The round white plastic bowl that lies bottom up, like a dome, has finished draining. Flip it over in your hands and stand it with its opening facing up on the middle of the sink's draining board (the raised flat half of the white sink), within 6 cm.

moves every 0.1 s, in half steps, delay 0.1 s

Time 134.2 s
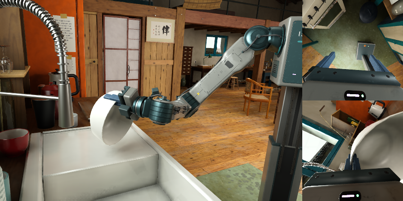C513 R462543438412497547523584549002e545561495 L728507352500600500406500534110e774403414

R481530507528482435500
R481534507528480435500
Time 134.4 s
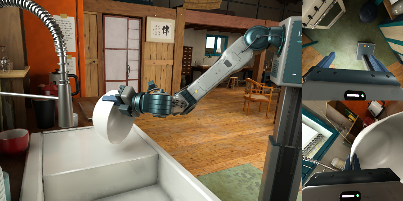C513 R461545438411510544536575556002e542558497 L728507352500600500406500534110e774403414

R483538505526478435500
R483540505526478435500
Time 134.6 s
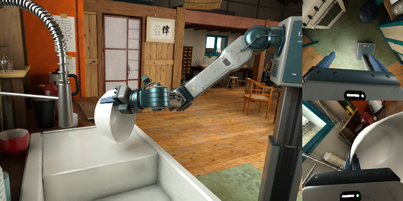C513 R459548439411523540545563563002e538554500 L728507352500600500406500534110e774403414

R483542507524476435500
R483544507522474436500
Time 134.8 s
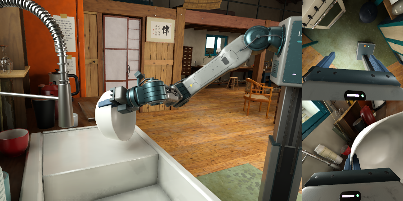C513 R457552439414536537551550570002e535550502 L728507352500600500406500534110e774403414

R483546507522472436500
R485546507520470436500
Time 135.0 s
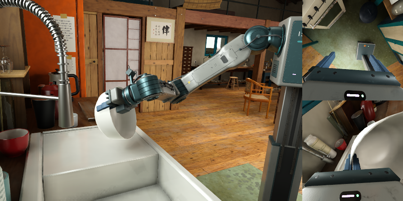C513 R456555439420549534554536576002e532546503 L728507352500600500406500534110e774403414

R487548506518470438500
R487548506516468439500
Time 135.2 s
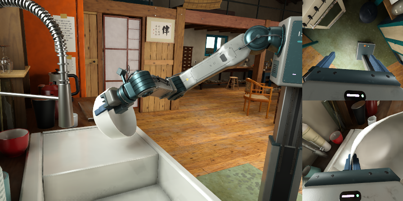C513 R454560440427561531553522582002e530543504 L728507352500600500406500534110e774403414

R489550508516466439500
R491550508514464437500
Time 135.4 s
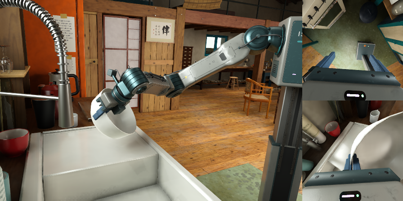C513 R453564440436571528549510587002e528540505 L728507352500600500406500534110e774403414

R491548508512462439500
R493548505510462439500
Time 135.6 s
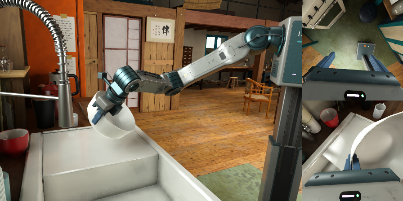C513 R452568441446580525541498591002e527538504 L728507352500600500406500534110e774403414

R495546505508460440500
R499546504508458440500
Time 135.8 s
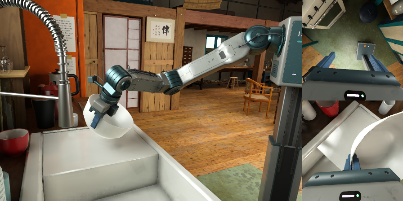C513 R450572441458588523530490595002e526537502 L728507352500600500406500534110e774403414

R501544504507456442500
R503544504505456444500
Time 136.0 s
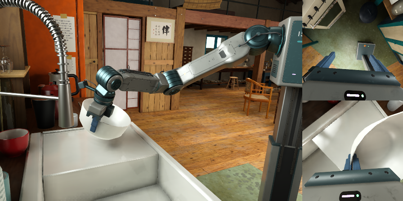C513 R450577441471594520517484597002e525536498 L728507352500600500406500534110e774403414

R507542503501454445500
R509538503500456449500
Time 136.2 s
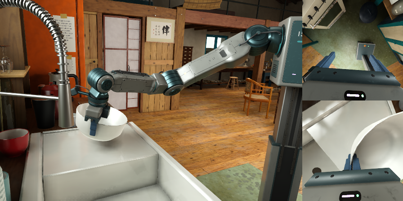C513 R450581442484597519502481598002e525536493 L728507352500600500406500534110e774403414

R509536503500466464500
R508536501501480480500
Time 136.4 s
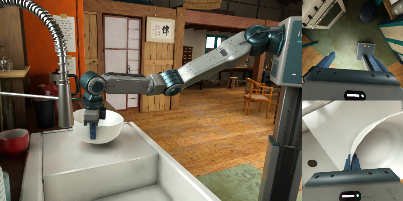C513 R450584442497598517488483598002e525534487 L728507352500600500406500534110e774403414

R507532503501492492500
R506526501
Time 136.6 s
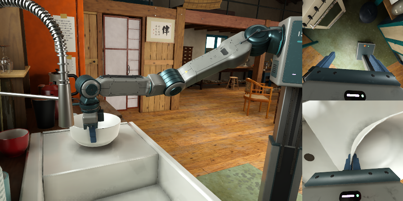C513 R450588442503599517479484596002e525533482 L728507352500600500406500534110e774403414

R504518501
R504512501
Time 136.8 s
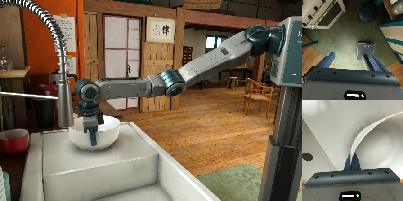C513 R450590442504599516478485596002e525534481 L728507352500600500406500534110e774403414

R503506504
hold
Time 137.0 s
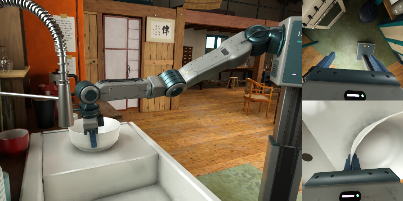C513 R450592442505599516478485596002e525534480 L728507352500600500406500534110e774403414

R502500502
hold
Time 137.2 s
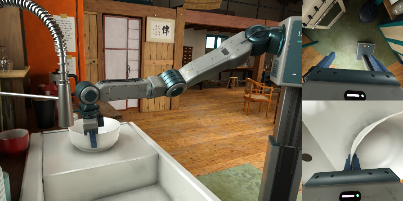C513 R450592442505598517478485596002e525534480 L728507352500600500406500534110e774403414

hold
R502500502500500500540
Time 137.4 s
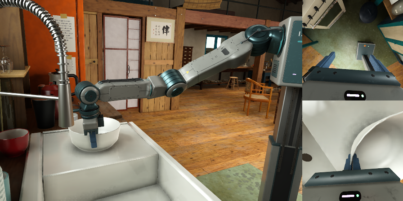C513 R450592442505598517478485596002e525534480 L728507352500600500406500534110e774403414

R502500502500500500540
R502500502500500500540
R502500502500500500540
R502500502500500500540
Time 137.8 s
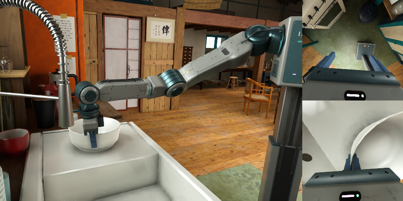C513 R450592442505598517478485596002e525534480 L728507352500600500406500534110e774403414

R502500502500500500530
hold
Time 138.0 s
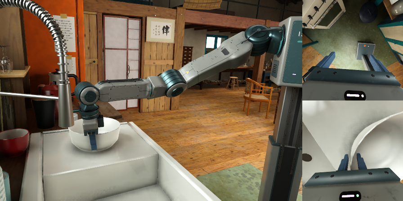C513 R450592442505598517478485596036e525534479 L728507352500600500406500534110e774403414

hold
R502480500497500505500
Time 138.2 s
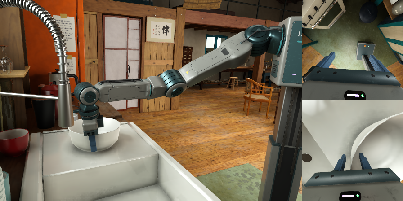C513 R450593442505598517478485596042e525534479 L728507352500600500406500534110e774403414

R499454496496500513500
R497420492491500522510
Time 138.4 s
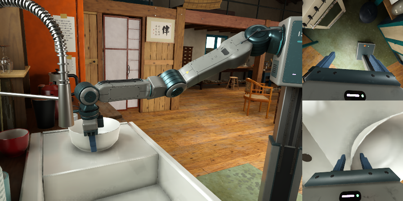C513 R450592441505599517478485596045e525534480 L728507352500600500406500534110e774403414

R498386488489500530500
R511366494488500535540
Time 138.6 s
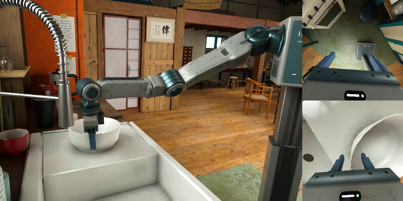C513 R450588441500599515478485597055e525534484 L728507352500600500406500534110e774403414

R527354502487500533540
R547356514490500528534
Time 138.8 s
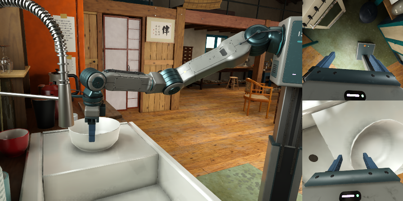C513 R449578440490599512480486597076e524533492 L728507352500600500406500534110e774403414

R563360524493500519500
R563388526496500511500
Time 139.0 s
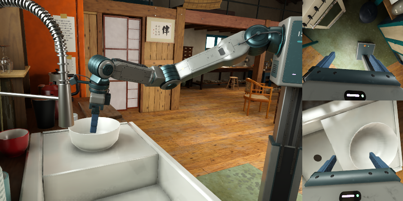C513 R452567441481598509481487597110e522529502 L728507352500600500406500534110e774403414

R546428519
R526464510
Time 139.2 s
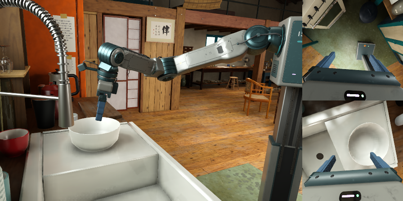C513 R457557443477597508482488598110e520520512 L728507353500600500406500534110e774403414

hold
hold
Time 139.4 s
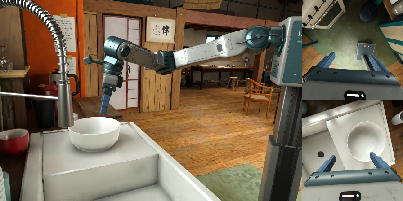C513 R460553443476597508482488598110e519515515 L729507353500600500406500534110e774403414

R502496502500500500500
hold
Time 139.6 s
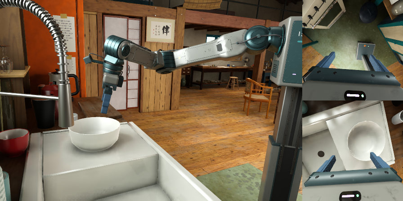C513 R460553443477597508482488598110e519515516 L728507352500600500406500534110e774403414

hold
hold
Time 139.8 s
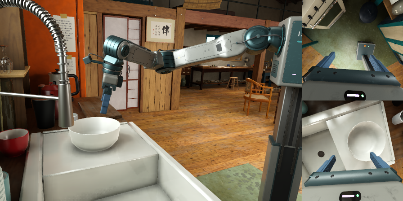C513 R460553443477597508482488598110e519514516 L728507352500600500406500534110e774403414

hold
hold
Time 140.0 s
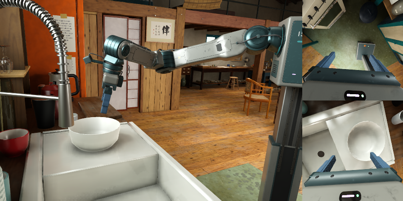C513 R460552443477597508482488598110e519514516 L728507352500600500406500534110e774403414

R502498500
hold
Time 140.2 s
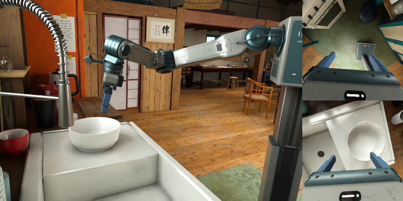C513 R460552443477597508482488598110e519514516 L728507352500600500406500534110e774403414

hold
hold
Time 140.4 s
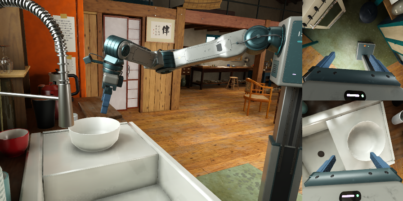C513 R460553443477597508482488598110e519515516 L728507352500600500406500534110e774403414

hold
hold
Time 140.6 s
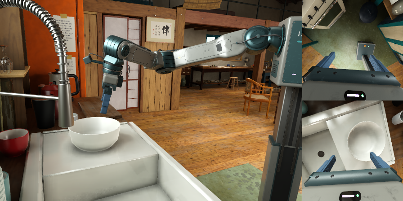C513 R460553443477597508482488598110e519515516 L728507352500600500406500534110e774403414

hold
hold
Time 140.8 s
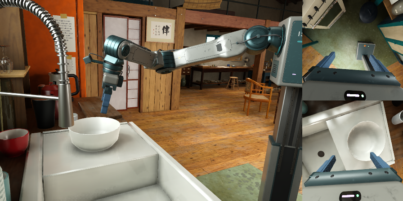C513 R460553443477597508482488598110e519515516 L728507352500600500406500534110e774403414

hold
hold
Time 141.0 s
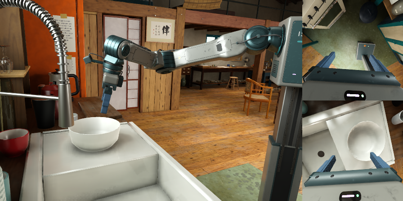C513 R460553443477597508482488598110e519515516 L728507352500600500406500534110e774403414

done
